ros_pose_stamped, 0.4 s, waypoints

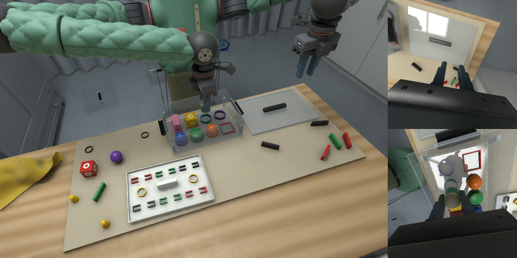R 577 -19 93, 0 0 -100, 100 9 0, 35. L 613 301 182, 0 -1 -100, -8 100 -1, 28. Camera 1120 -128 587, -66 7 -74, 19 98 -8
right_pose: {position: {x: 0.5771, y: -0.0193, z: 0.0932}, orientation: {x: 0.675, y: 0.737, z: 0.000, w: 0.002}}
right_gripper: {position: 0.0345}
left_pose: {position: {x: 0.6131, y: 0.3006, z: 0.1825}, orientation: {x: -0.040, y: 0.999, z: -0.003, w: 0.001}}
left_gripper: {position: 0.0280}

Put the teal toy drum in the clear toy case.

right_pose: {position: {x: 0.5723, y: -0.0187, z: 0.0616}, orientation: {x: 0.676, y: 0.737, z: 0.000, w: 0.001}}
right_gripper: {position: 0.0282}
left_pose: {position: {x: 0.6132, y: 0.3006, z: 0.1823}, orientation: {x: -0.040, y: 0.999, z: -0.003, w: 0.001}}
